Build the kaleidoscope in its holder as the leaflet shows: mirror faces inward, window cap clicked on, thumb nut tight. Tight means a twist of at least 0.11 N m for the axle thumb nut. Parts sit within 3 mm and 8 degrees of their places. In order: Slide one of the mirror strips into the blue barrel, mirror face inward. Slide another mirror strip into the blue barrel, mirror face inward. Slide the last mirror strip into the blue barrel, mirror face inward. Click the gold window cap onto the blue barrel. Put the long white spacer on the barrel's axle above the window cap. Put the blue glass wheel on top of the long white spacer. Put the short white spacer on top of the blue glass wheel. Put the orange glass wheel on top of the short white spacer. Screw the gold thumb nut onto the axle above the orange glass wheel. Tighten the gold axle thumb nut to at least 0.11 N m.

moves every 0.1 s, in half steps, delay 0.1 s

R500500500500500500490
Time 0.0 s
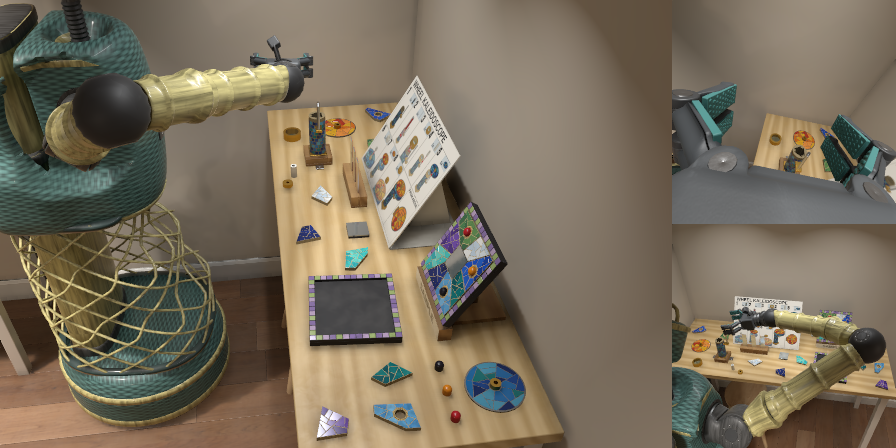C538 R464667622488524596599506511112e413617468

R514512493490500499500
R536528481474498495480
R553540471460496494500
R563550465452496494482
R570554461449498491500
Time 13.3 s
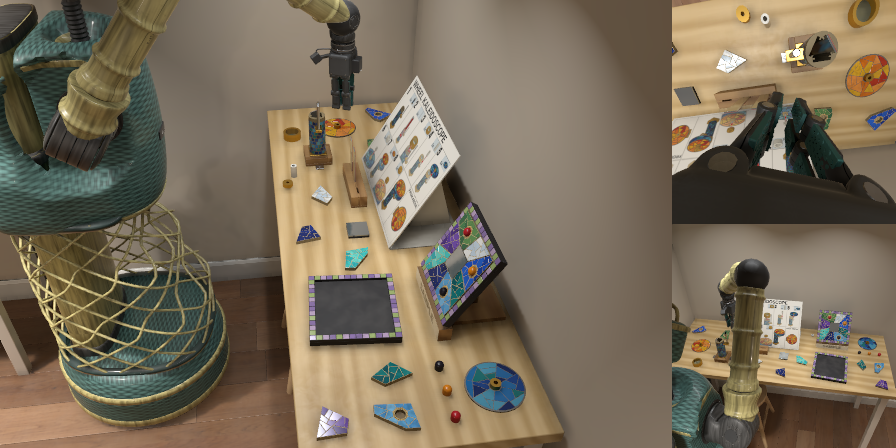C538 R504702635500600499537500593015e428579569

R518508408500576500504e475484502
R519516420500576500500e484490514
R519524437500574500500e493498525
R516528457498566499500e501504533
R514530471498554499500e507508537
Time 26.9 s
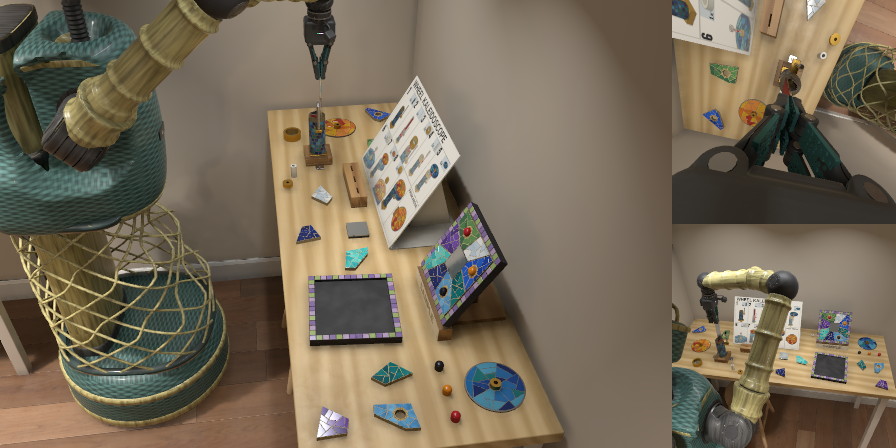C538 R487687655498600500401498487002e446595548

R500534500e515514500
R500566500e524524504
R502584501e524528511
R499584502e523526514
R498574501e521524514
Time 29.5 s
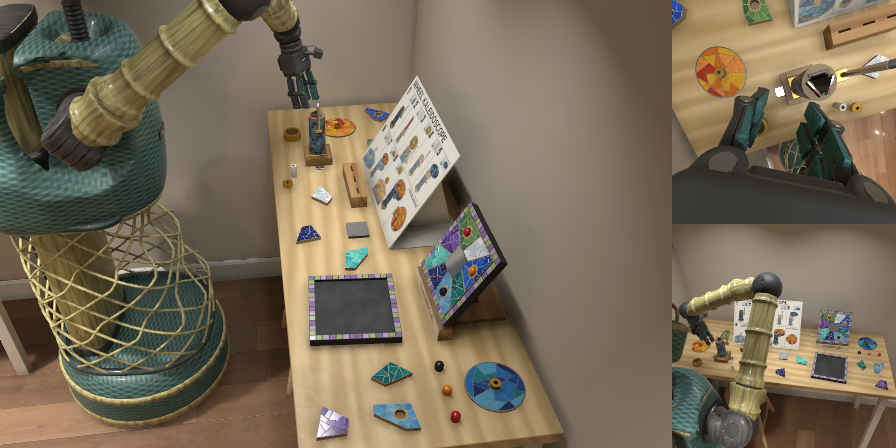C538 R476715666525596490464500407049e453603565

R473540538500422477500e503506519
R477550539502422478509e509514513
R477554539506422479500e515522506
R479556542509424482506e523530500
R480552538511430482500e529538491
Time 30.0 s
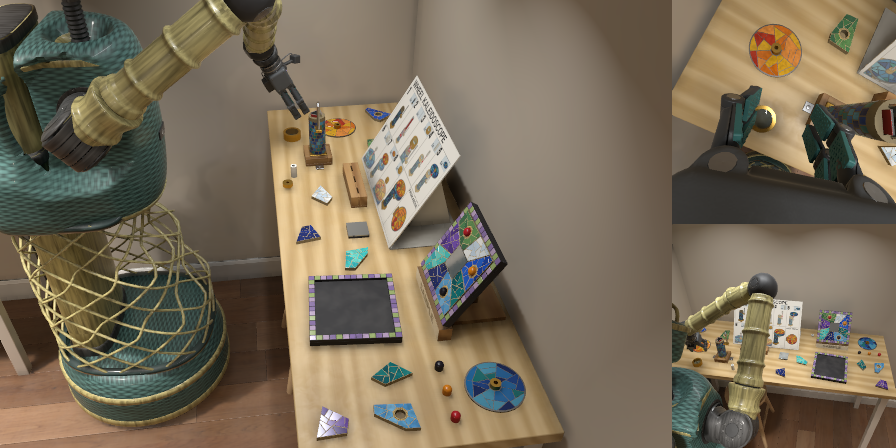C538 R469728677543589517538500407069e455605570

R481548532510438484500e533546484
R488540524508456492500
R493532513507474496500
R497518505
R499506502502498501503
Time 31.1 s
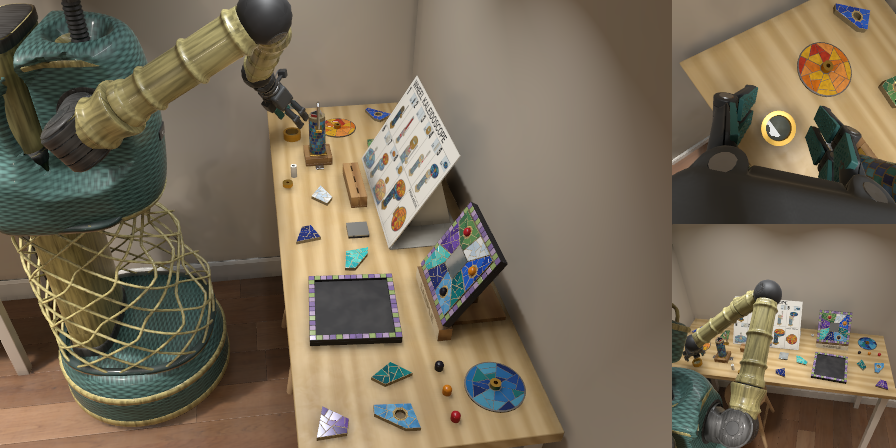C538 R465739684538583541573500432075e463616568

R502536499500500500492
R502542499e521538506
R501538498e522538502
R501528498
R501520498
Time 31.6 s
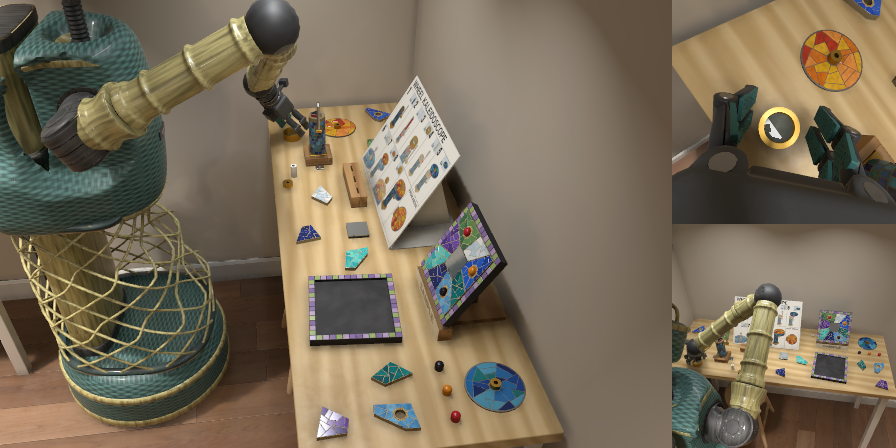C538 R465747684538583541573500432075e467623569

hold
hold
hold
R499500502500500500460
R499500502500500500460
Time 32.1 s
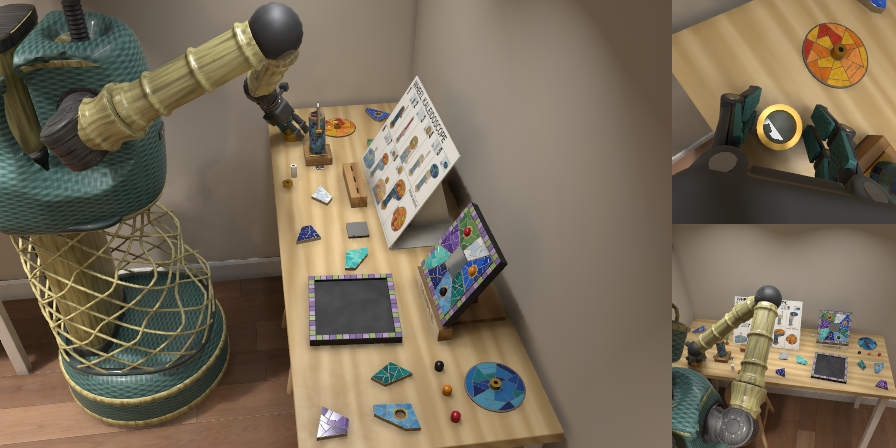C538 R466750683538583541573500432067e468626570

R500500500500500500460
R498500499500500500490
R501486496500498500490
R504462491500494500490
R511434480500490500500e468440458
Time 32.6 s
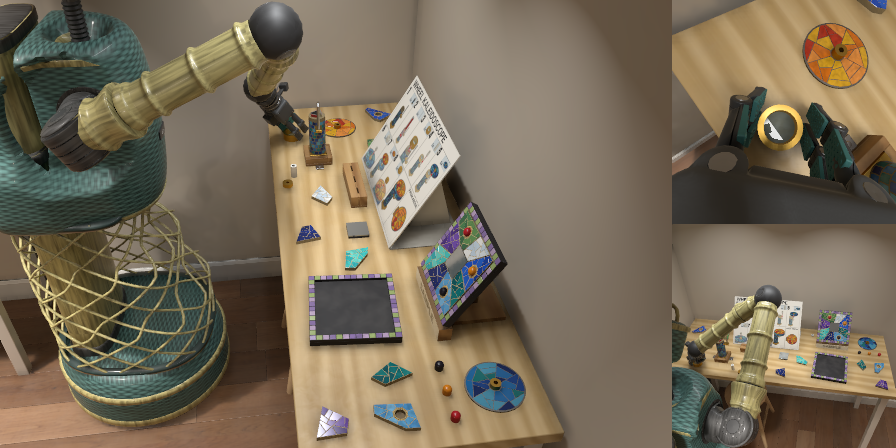C538 R466749683538583542574500433055e467624569

R521414468500484500500e455422436
R525406461500478500500e440410430
R526404457500476500500e426404435
R526406457500476500500e422410442
R527414462500478500500e434434443
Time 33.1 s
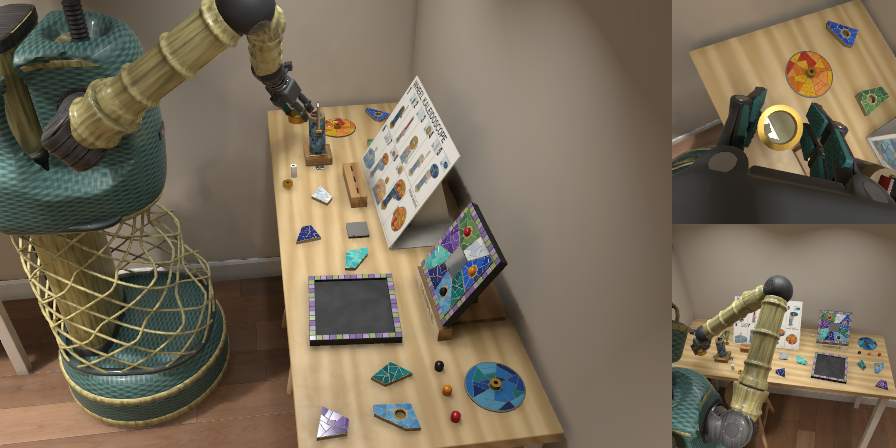C538 R471726674531582548584500446055e453603553

R527422462500480500500e463476422
R534434451498482499500e499526388
R539446440500482500500
R534466441499486502500
R528484449500492500500
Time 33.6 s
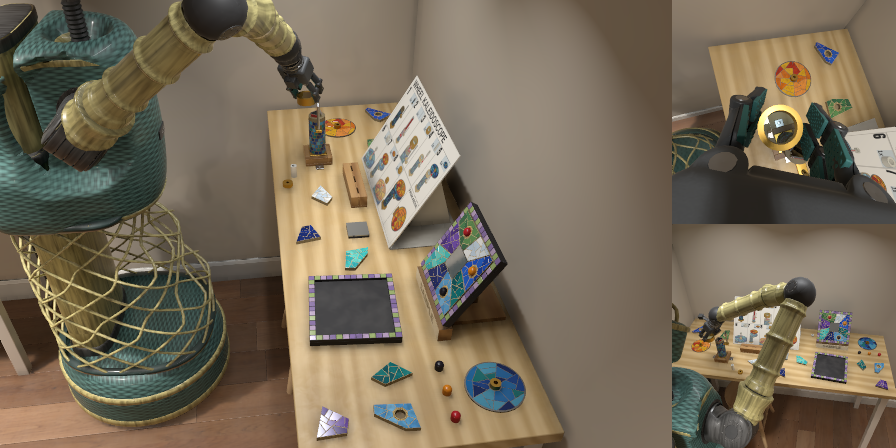C538 R479706661521583552593500463055e446601527

R519500468
R511508482
R506508491
hold
hold
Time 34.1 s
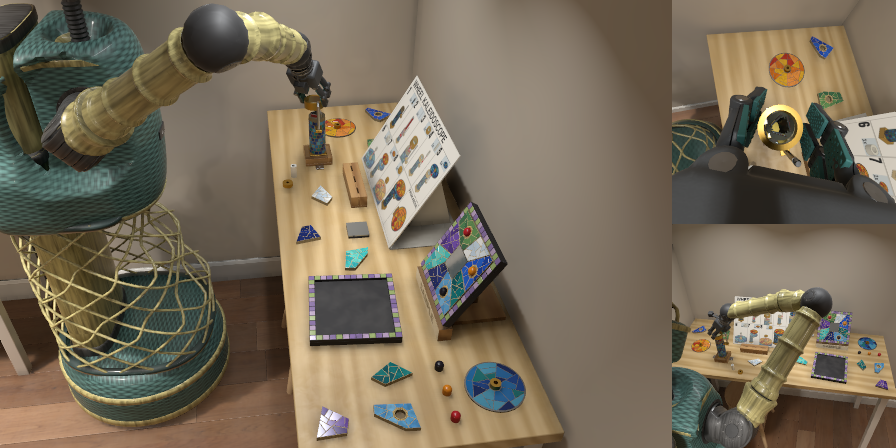C538 R484705653519582553594500466055e447608516

hold
R507514506493500504500
R513528512484500506500
R511532513480500507500
R506522510478500506500
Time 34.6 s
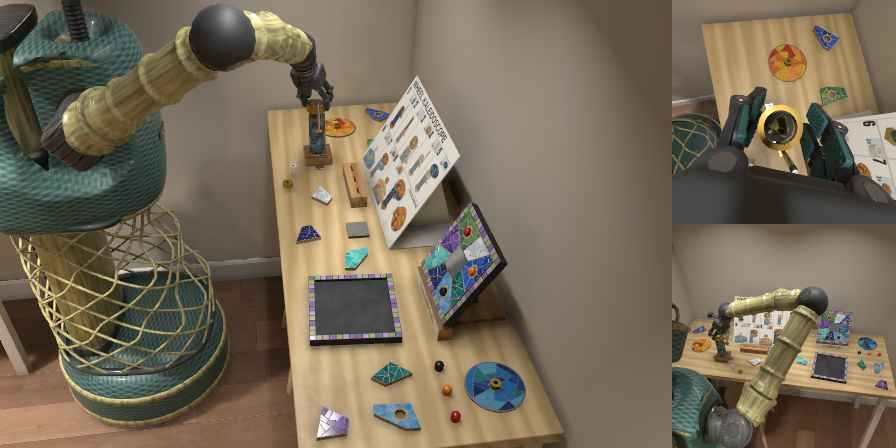C538 R486709654516587547594500466055e449609520

R499514504484500504500
R498510501
R499506498
R498502493502502501500
R498500493509502496500
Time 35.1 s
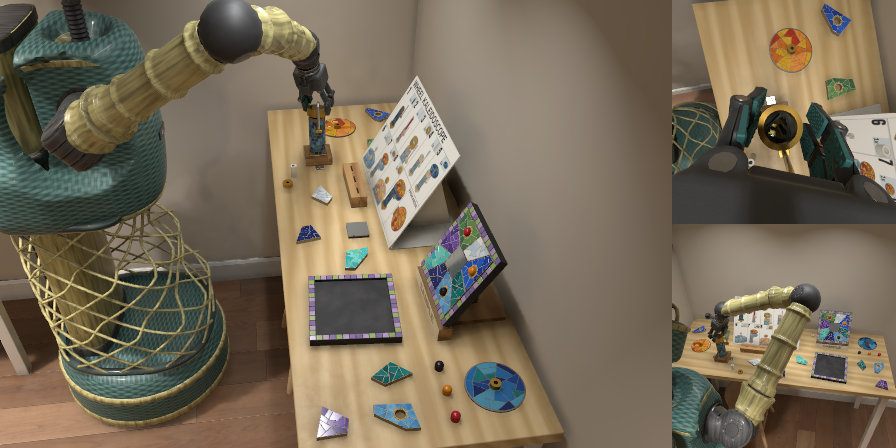C538 R486713655514591539594500466055e452608527

R498502493516500494500
R498504493520500493500
R497506495520500493500
hold
hold
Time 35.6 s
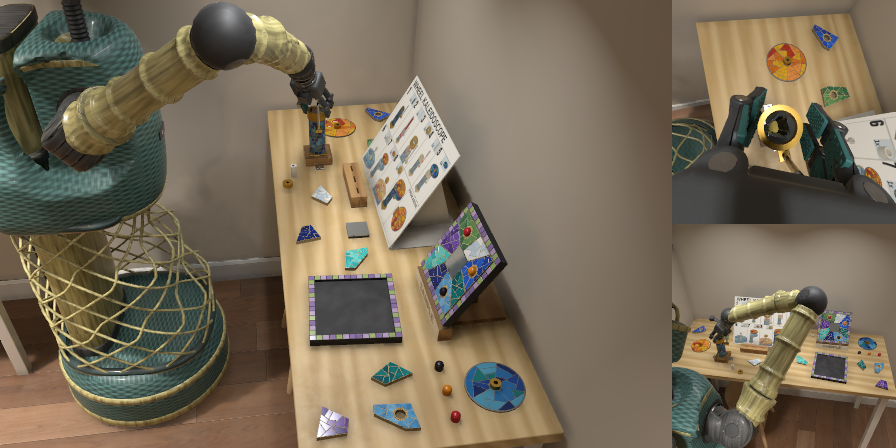C538 R486714653519583552594500465055e450608521

R500500500500500500500
hold
hold
hold
hold
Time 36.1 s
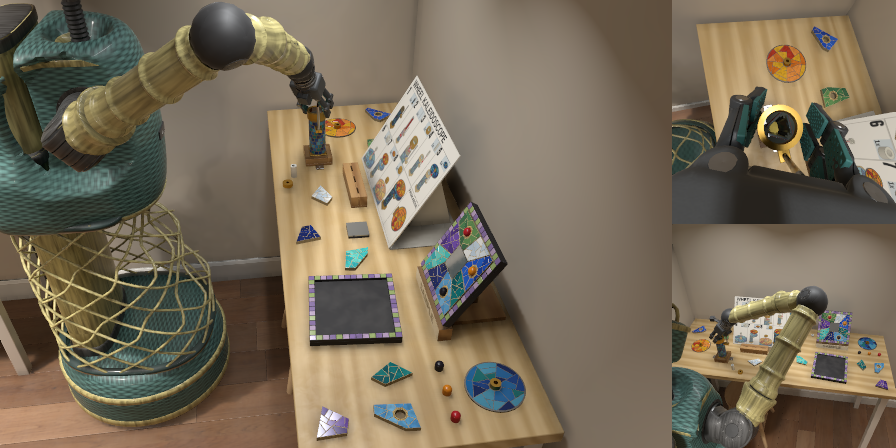C538 R486714653519583553594500465055e449608520

R498506499
R498512499e506510500
R499516502e508510502
R500520500e506506508
R500520500e506504508
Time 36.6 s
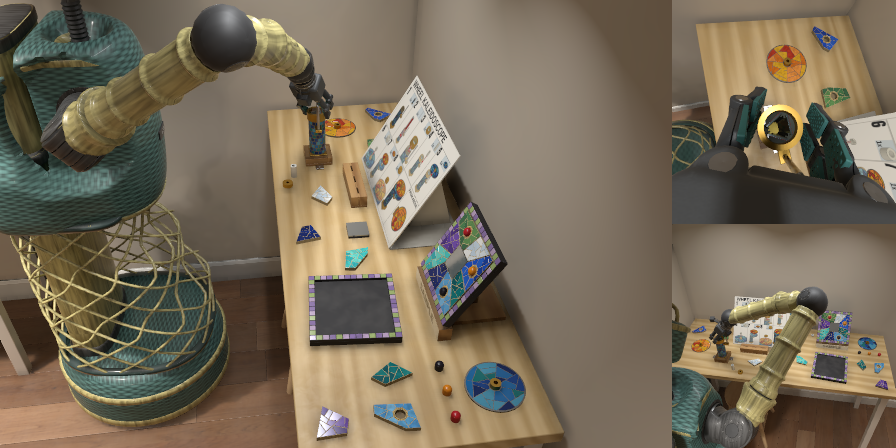C538 R486715653520582553594500465055e450609520

Re504502507
hold
hold
R500506500
R500498500
R500490500
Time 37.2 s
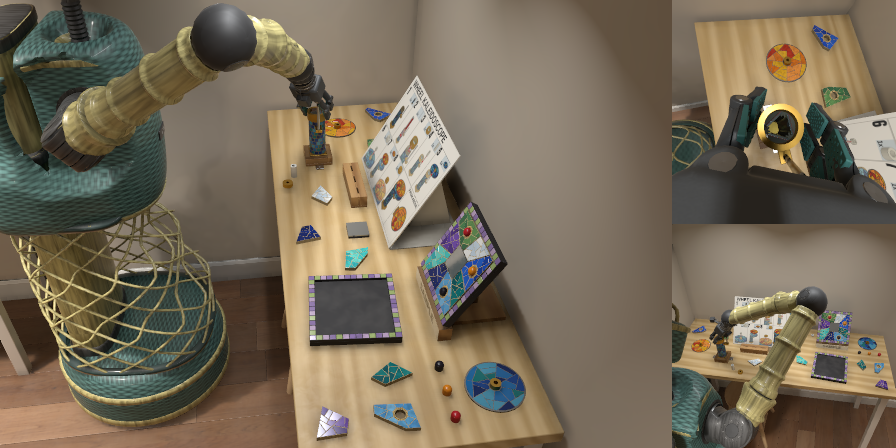C538 R486716653520583553594500465055e450609520

R498484501
R498484501
hold
hold
hold
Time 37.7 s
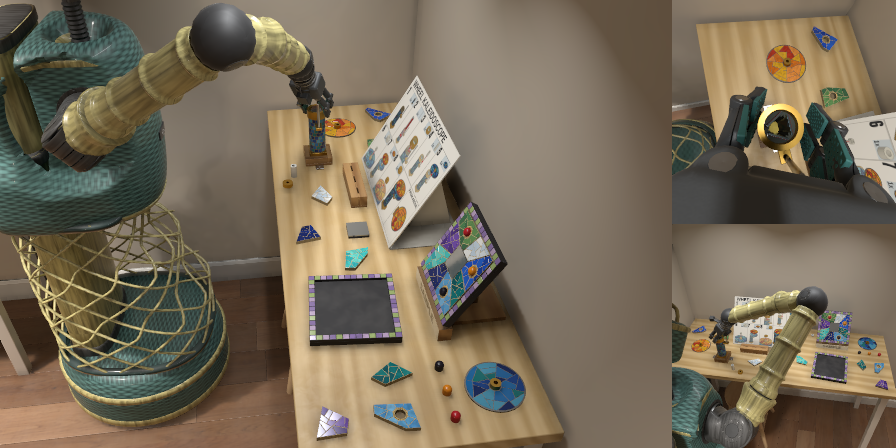C538 R486714653520583552594500465055e449609520

R500504500
R498512499
R498510499
R498500499500498500512
hold
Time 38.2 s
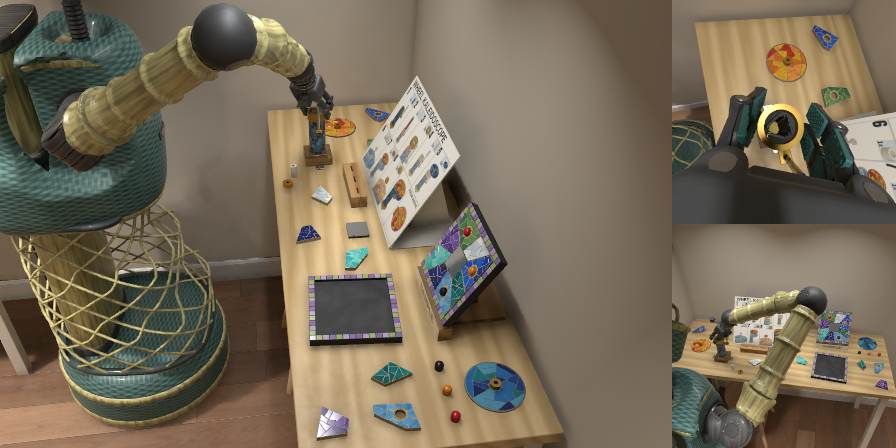C538 R486716653520583553594500466055e450609521

hold
hold
hold
hold
R499478498500502500500
R498458491500506500495
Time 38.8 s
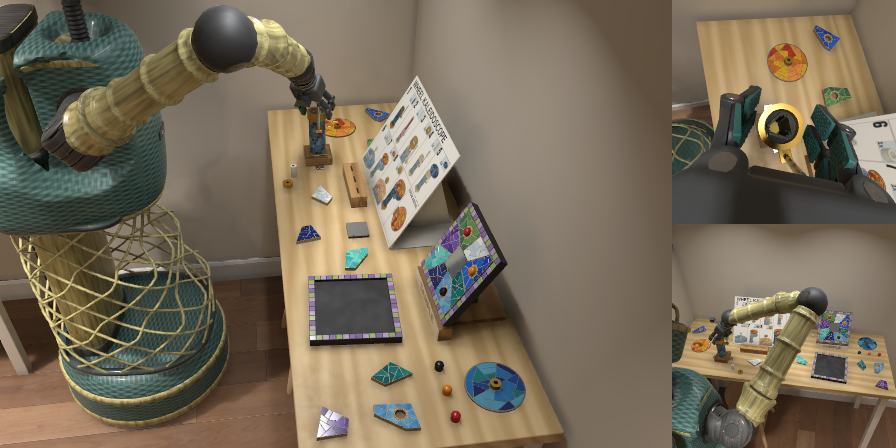C538 R485715653519583553594500466067e450610520

R491460473499518502500
R485480455498528501489
R481498433496538501500e431424504
R476516417495544503494e431432502
R476534419497544503500e448448509
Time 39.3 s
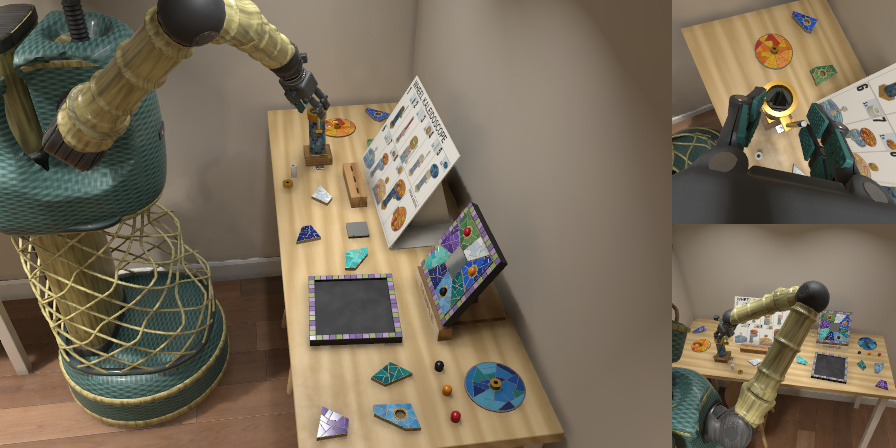C538 R482709641531584545583500444052e438596518

R474550435497544503492e485480510
R471564461495548505500e529518514
R469572484495552505494e557536534
R470572496497550503500
R470566503498544501500
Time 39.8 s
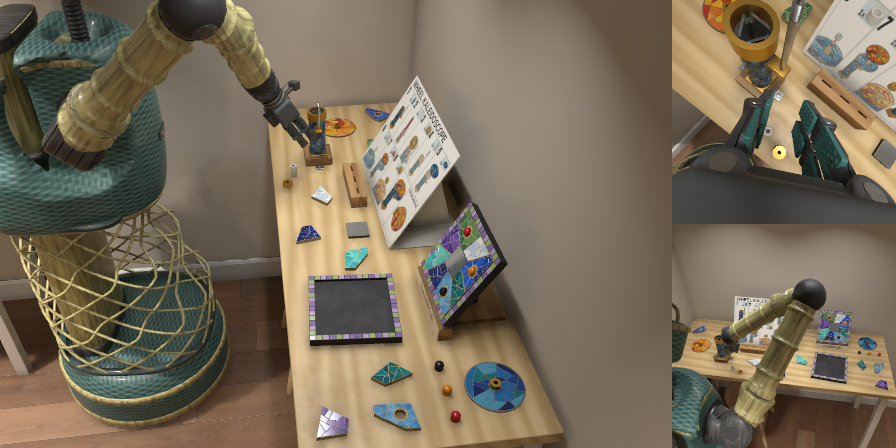C538 R474725628544586526549501413035e438595522

R477554502498532501500
R487538501499518502500
R494520500499508502500
hold
hold
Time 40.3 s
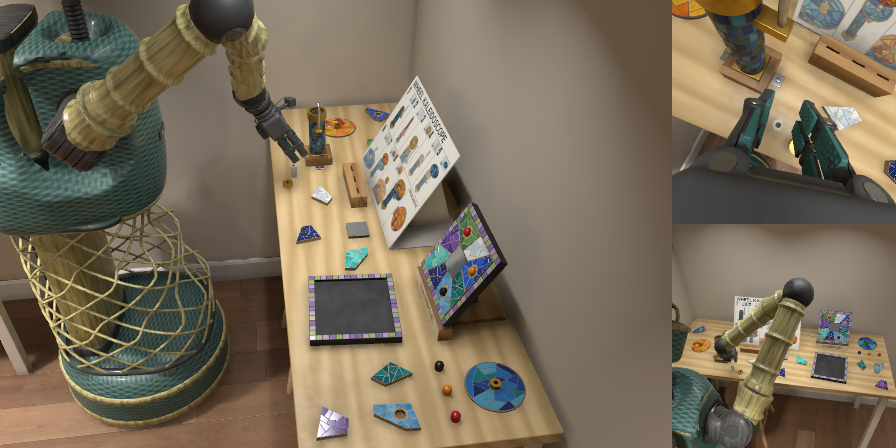C538 R470735628548587515530500405035e448601534

hold
R504524499500500500496e520522501
R506544500500500500494e536540505
R504542501
R500528500500500500471
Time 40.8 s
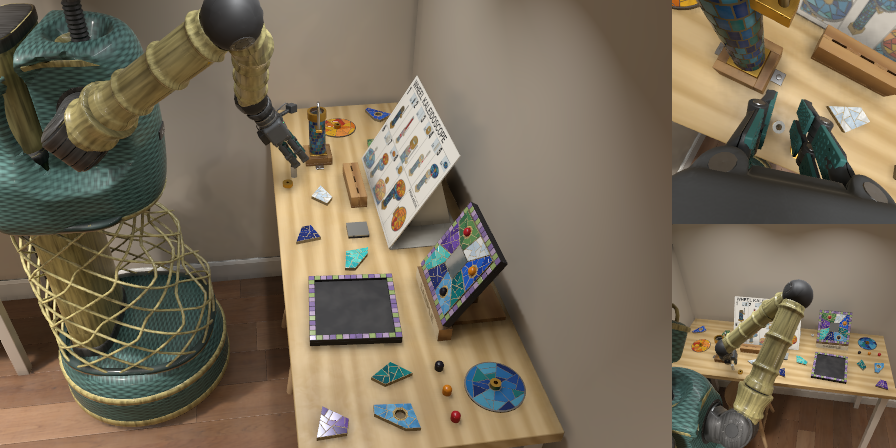C538 R471741628547587515530500405030e452605534

R498512499
R500504500
hold
R500500500
R504474501500512500500
R508442502500528500500e468456512
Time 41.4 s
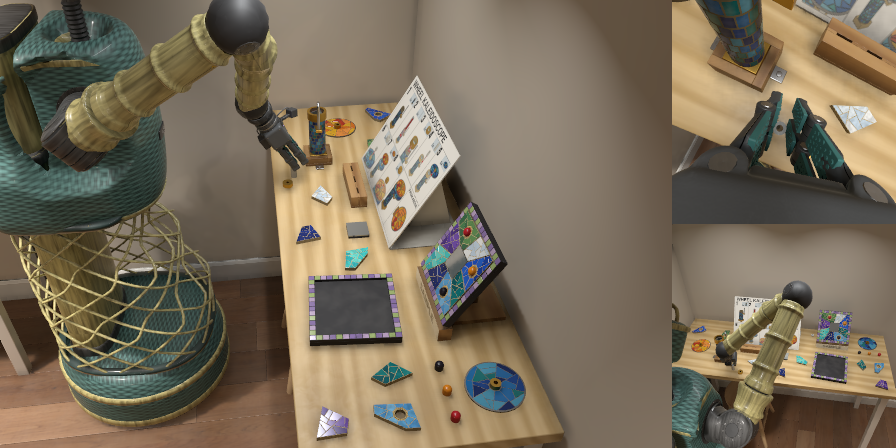C538 R471743628548587514529500404017e454608535

R510418501500548500500e454440525
R516408500500566500500e452436539
R522402504498576501500e454440548
R527402507498578501500e458450549
R534400511498578501500e464458550
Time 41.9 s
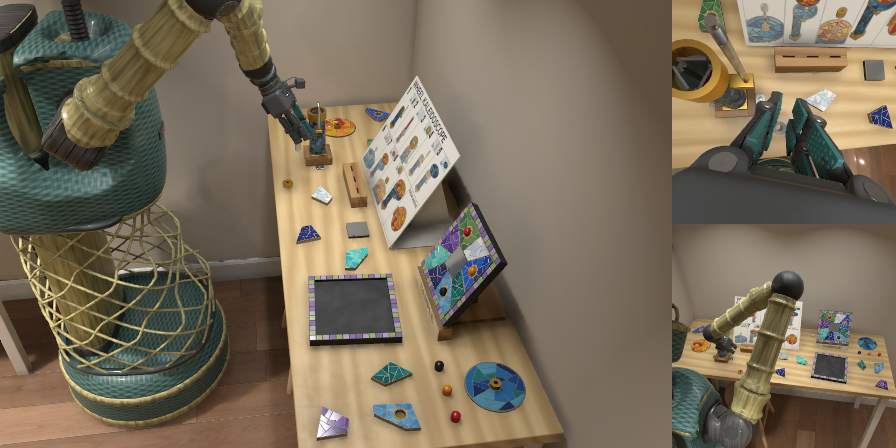C538 R476719628548587487473500404017e443593542

R539402517500576500500e472466552
R540406519500572500500e478474550
R539414518498564499500e485484550
R536428520498550499500
R530448520500532500500
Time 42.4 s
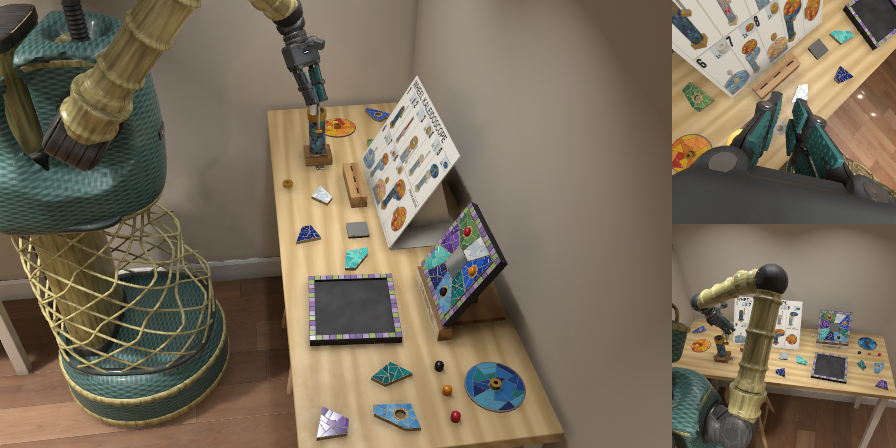C538 R486694633530587460420500440017e436585555

R523474516500516500500
R515492512
R509500506
hold
hold
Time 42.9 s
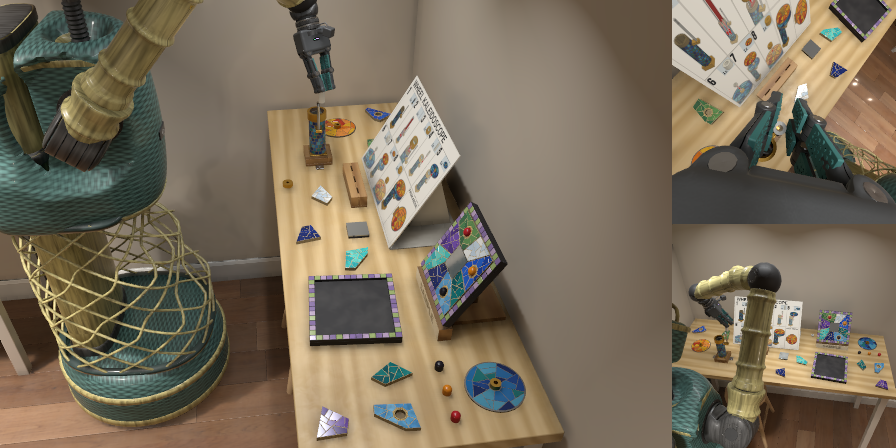C538 R491689636525587457414500449017e436585561

hold
R489504510
R479508515
R485512510
R495514503
hold
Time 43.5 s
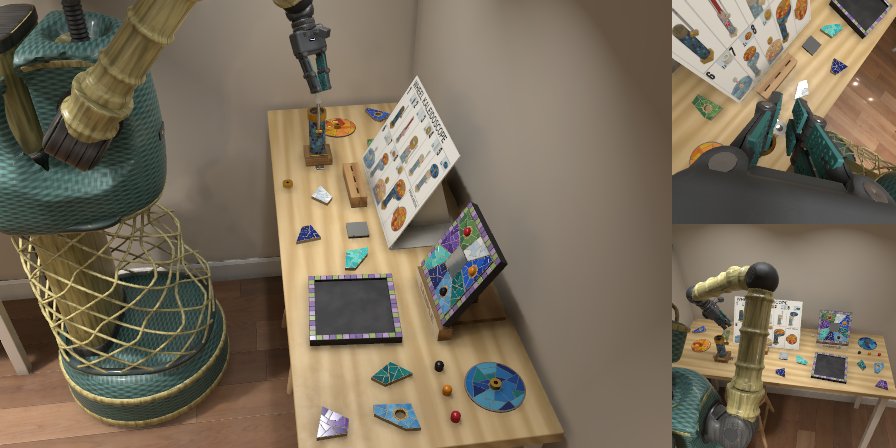C538 R488691638526587457414500449017e435584563

hold
hold
R498524501e514510504
R500548500e522518510
R502556501e521520516
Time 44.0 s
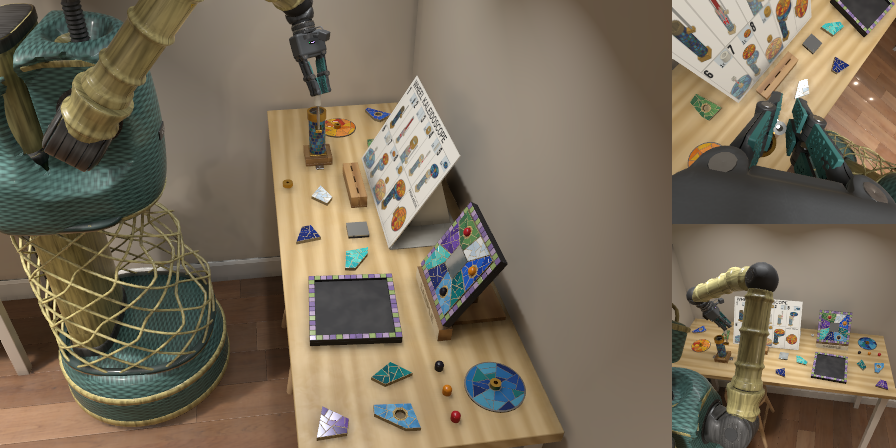C538 R488694638526587457414500449017e437586564

R499552502e521520516
R498552501e521520516
R500548500e517518515
R500538500e513514512
R498524501e510510509
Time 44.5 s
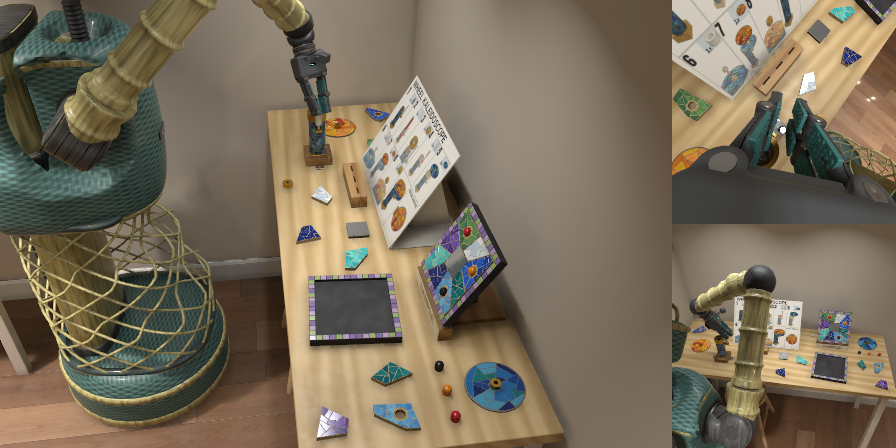C538 R488709638525587457414500449017e442591568

R498512501
R500506500500500500510
R500506500
hold
hold
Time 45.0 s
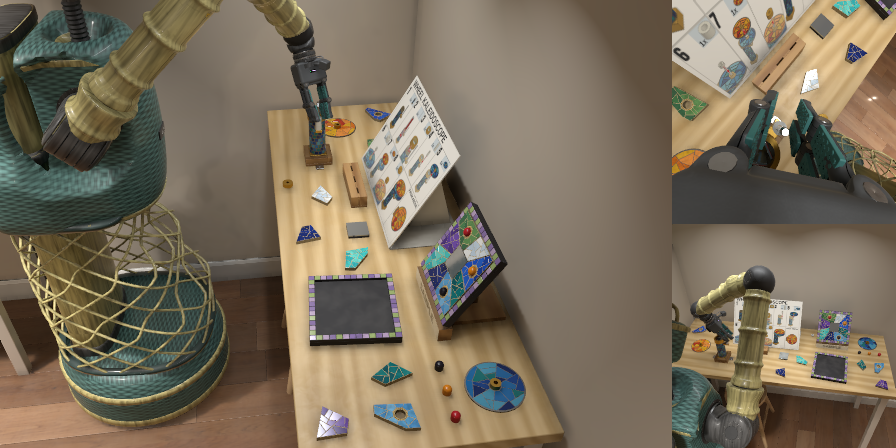C538 R488712638526587457414500449027e444592569

hold
hold
R500468500
R501436498
R504428485e476476465
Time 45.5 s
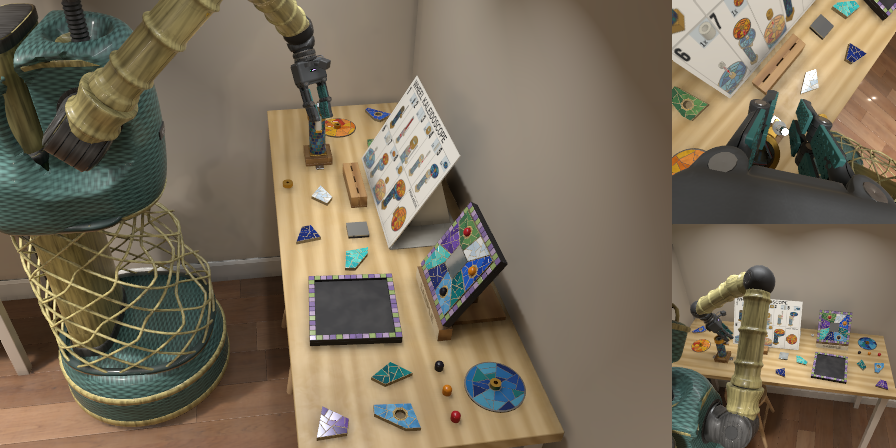C538 R488710638526587457414500449027e443591568

R511442468e482484452
R524468440e487490441
R530492417e494496430
R534504402e496502420
R539512390e495508416
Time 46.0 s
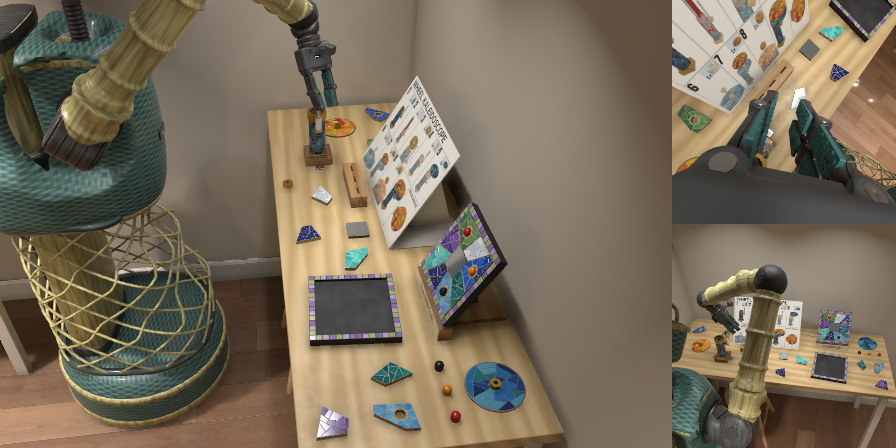C538 R492697626526587457414500449027e438587554

R541514385e494512412
R539512384e490512413
R538510386498498499500e485512415
R536508387496496499500e483514415
R535508385497496497500e479516416
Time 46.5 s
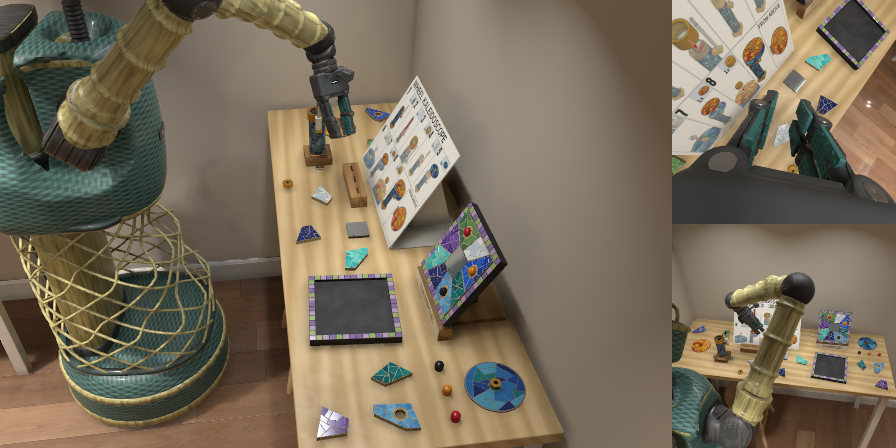C538 R503701594525587457414500448027e435590529

R533508383497496497503e475516415
R531506382497494497500e473518416
R529504382497494497500e468518417
R527504383497494497500e465522420
R527502381497492497500e461524421
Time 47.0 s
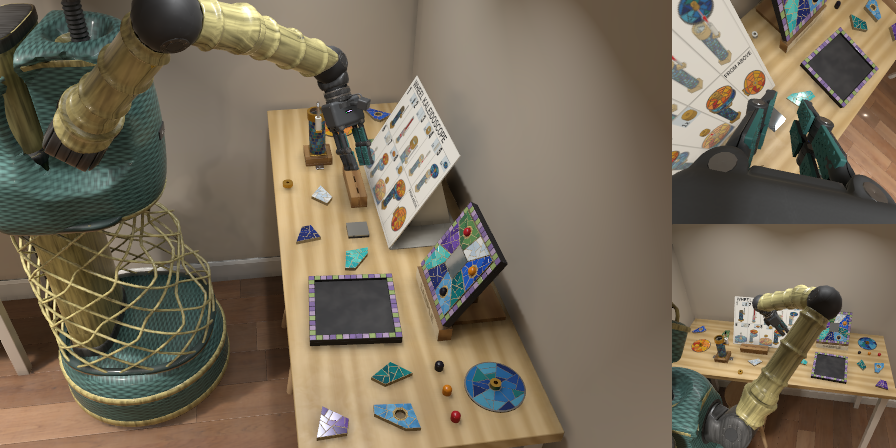C538 R512703561529586457417500444030e428595505

R525502381495492497500e460526423
R525502381495492497500e460528425
R527502383497492497503e459530429
R529502382497492497500e460532433
R531504382495492497500e463536438
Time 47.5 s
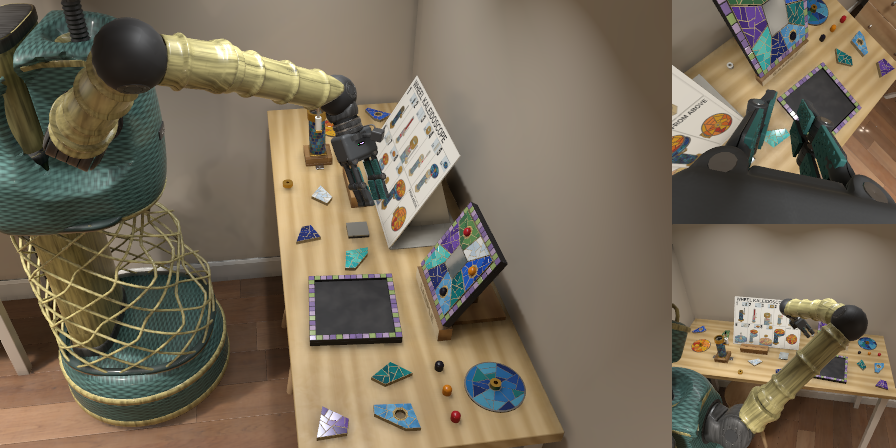C538 R520704528534584457421500438032e417603483

R535510385495492497500e469538444
R542514389495492497500e478540451
R547518392495492497500e488540460
R552524396497492497500e496540468
R558530397497492497503e507540475
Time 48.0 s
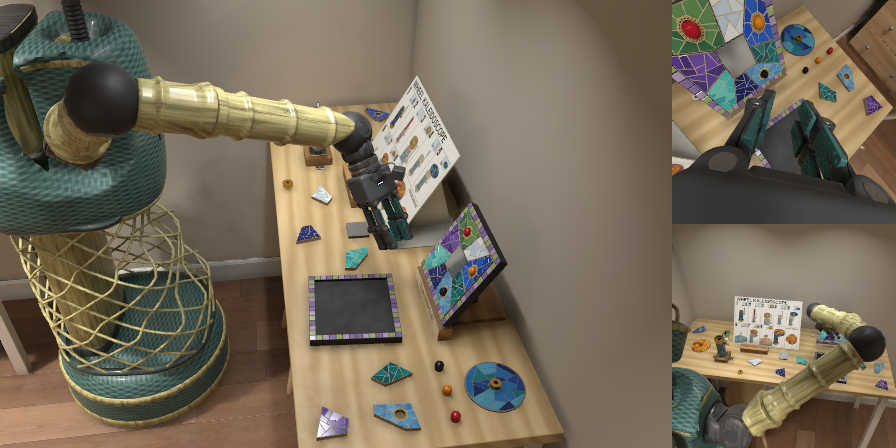C538 R530708496539582458427500432033e410614468

R565536403497494495500e519540484
R570540409497494495500e529540491
R574544416497494497500e541542501
R577546421497494497500e548544506
R580550426497494495500e553548510
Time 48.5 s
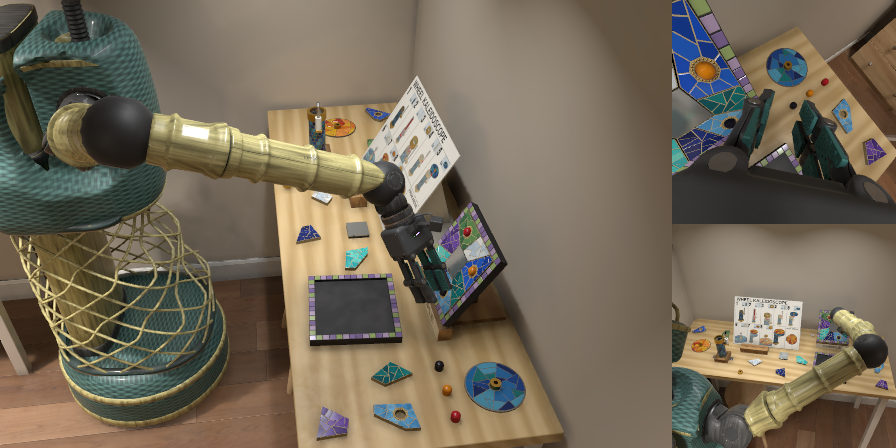C538 R548718470543580459431500428036e416626465

R581550430497494495500e556550515
R578550432497494495500e559554518
R577548437497494495500e557558519
R566542445e553554520
R553532456499496496500e542548515
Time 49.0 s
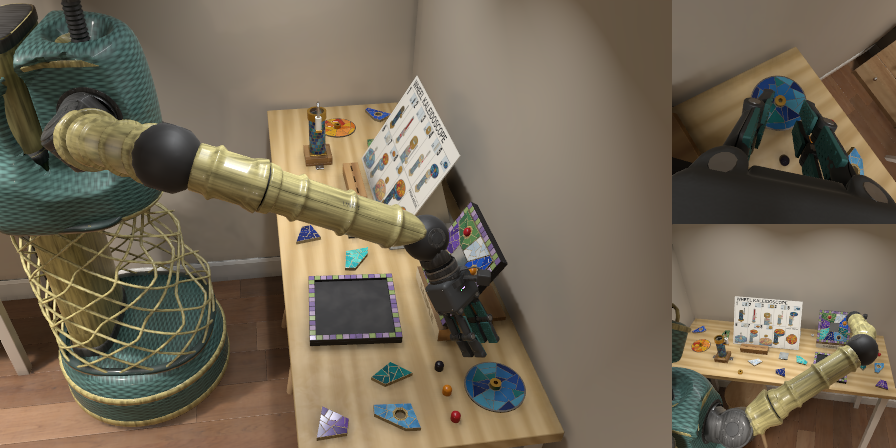C538 R570733449546579460435499424036e432641469

R536524472e530536512
R520522489e516522508
R510510501e509510504
hold
R501496502
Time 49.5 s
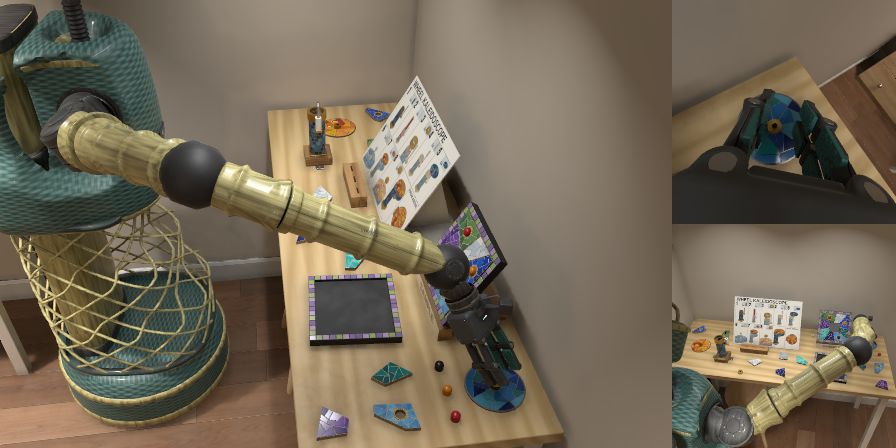C538 R579741442548578461436500423036e440649472

R499498502498500499500
hold
hold
hold
hold
hold
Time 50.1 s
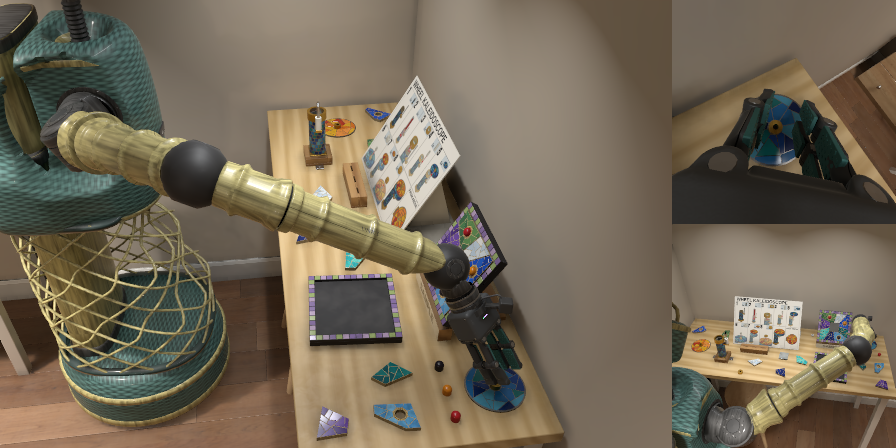C538 R579741442549578460436500423036e440649472

R499496502
hold
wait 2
R503520503
R505538503500500500497
R504538501
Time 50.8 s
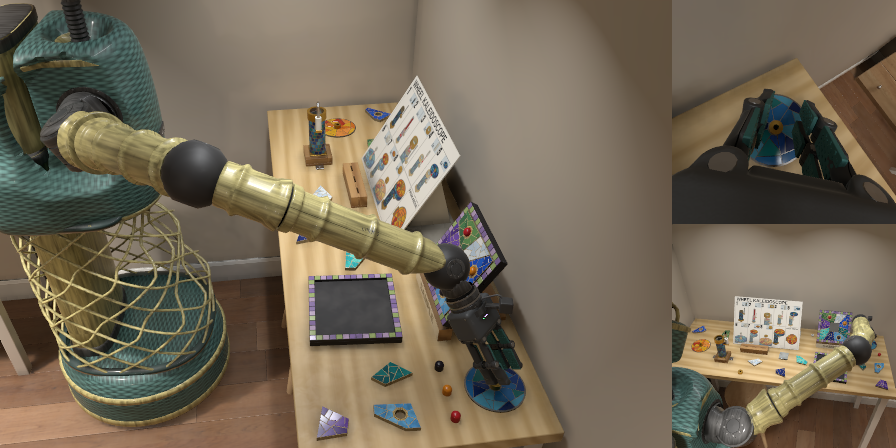C538 R579742442549578460436500423036e441650472

R500524500500500500465
R497510503
hold
hold
R499496502
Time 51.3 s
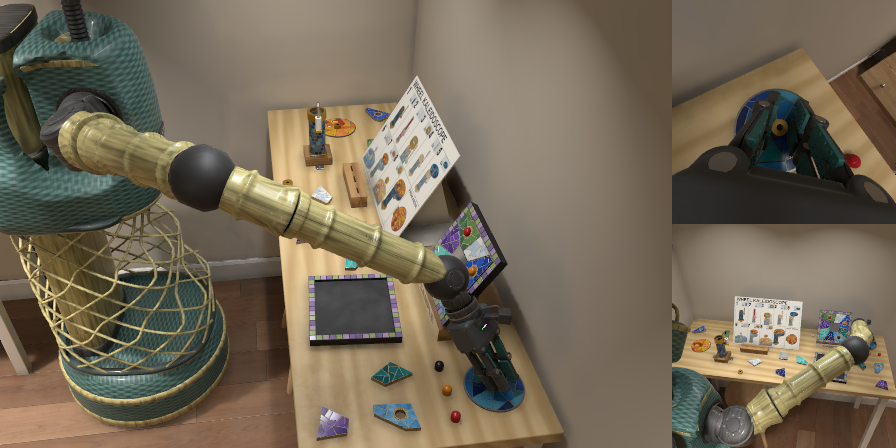C538 R579748442548578460436500423021e443652473

R493472504500498500500e482486489
R481442508500496500500e466470479
R463412513500494500500e446450469
R449398522500492500500e430442461
R443394526500492500500e420444458
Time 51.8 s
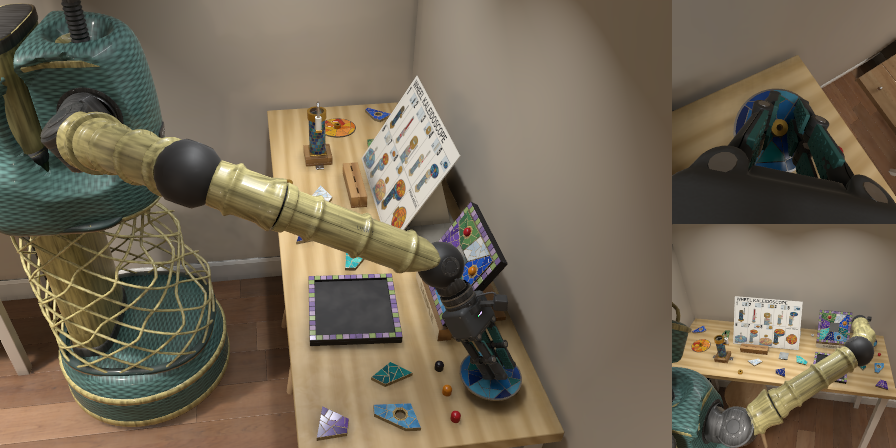C538 R575737444550578461439500421021e435646469

R442396532500490500500
R442404549502486501500
R441416567501484502500
R444436587499482502500e438472477
R448454602500480500500e449482480
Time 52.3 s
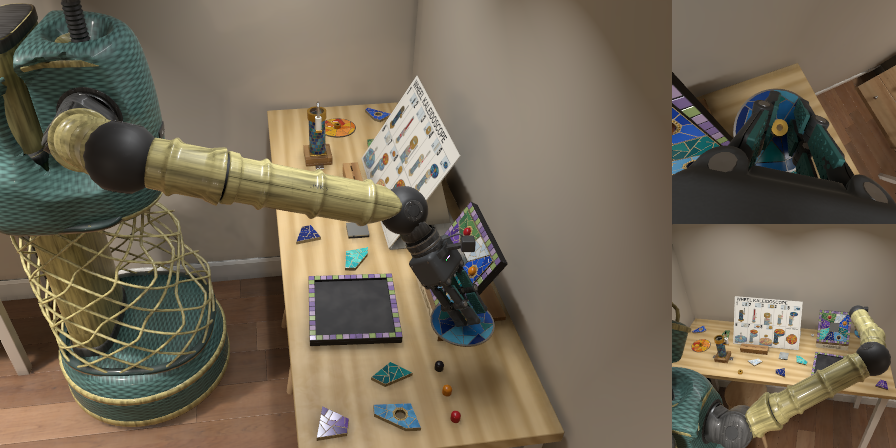C538 R559711455554577467448500414021e414632459

R454470612500480500500e464484488
R459480615501480502500e476484496
R460484620501478502500e481482501
R459486617502478501500e487482503
R458486619502478501500e491484504
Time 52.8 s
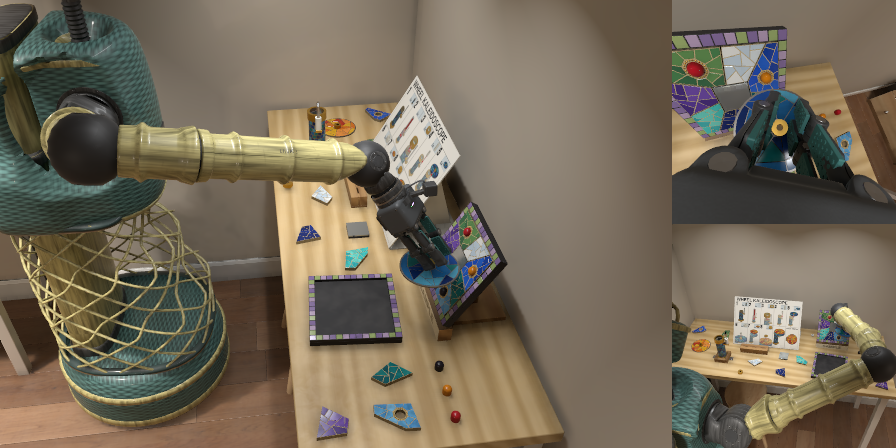C538 R547704485559577478465500406021e404627457

R459486617500478500500e496482509
R459486617500478500500e499480512
R458484619502478501500e502478515
R458484621501478502500e508476519
R458486619499478502500e511476521
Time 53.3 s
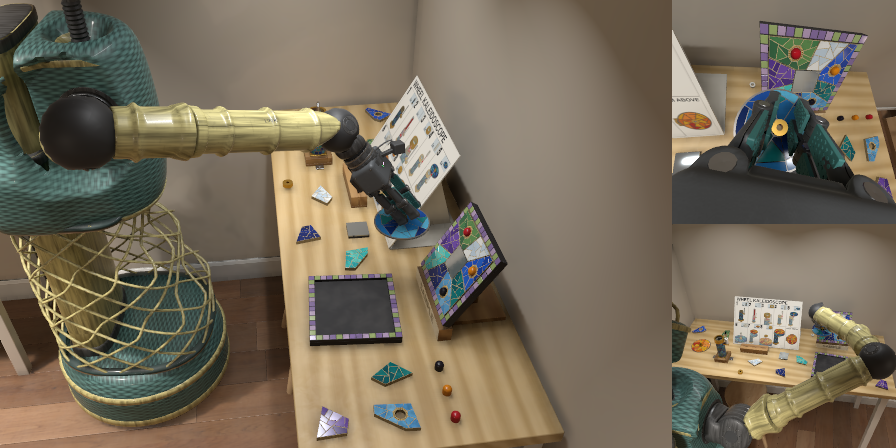C538 R535700517563577490485500401021e402621459

R459486617500478500500e514474524
R458486619502478501500e515472529
R458486619502478501500e518470532
R458486619500478500500e522470535
R459486617500478500500e525468540
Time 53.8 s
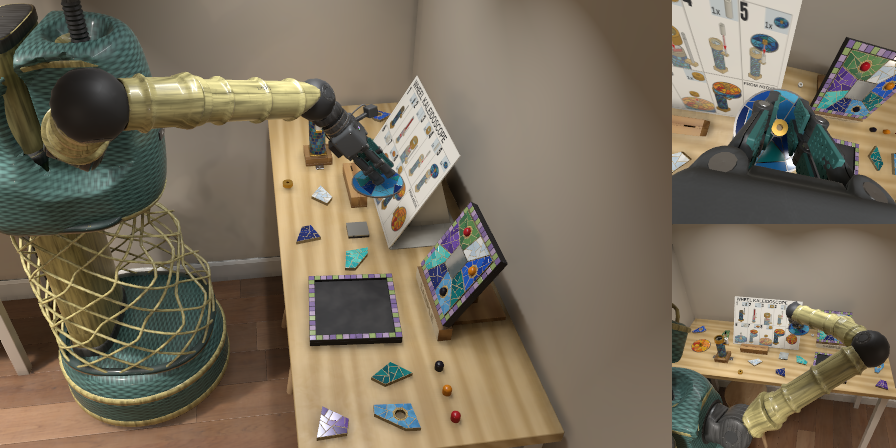C538 R523697549563578503505500400021e406613467

R456486619502478501500e526468544
R456486619502478501500e525468546
R458486619502478501500e528470551
R459486617502478501500e529470553
R459486617500478500500e532470558
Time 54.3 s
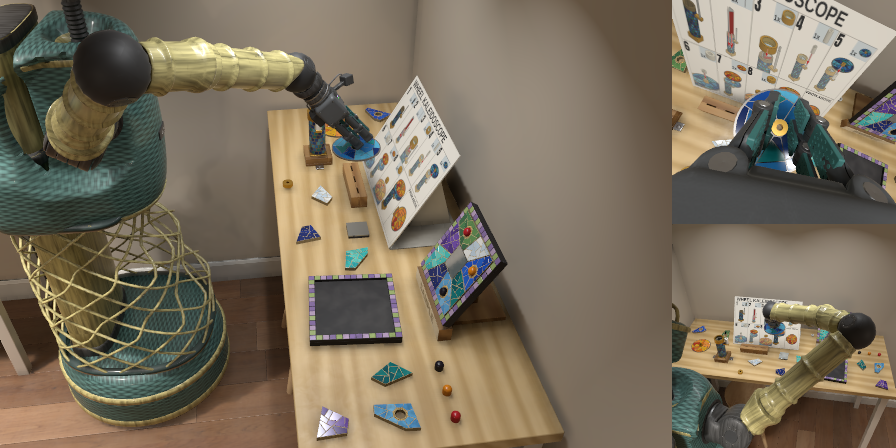C538 R512693581561577515524500403021e413604480

R457488617500478500500e532470560
R456488619502478501500e533472564
R457488617502480501500e532472568
R453494616502484501500e531472577
R452502609500488500500e530474580
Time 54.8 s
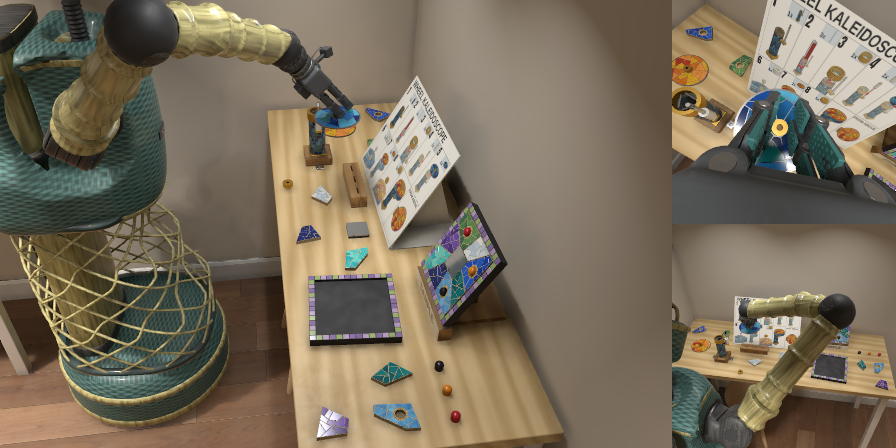C538 R500690613557578527543500410021e422595498

R453508601e528476582
R457510586502496501500
R464510567
R476512543
R485512525
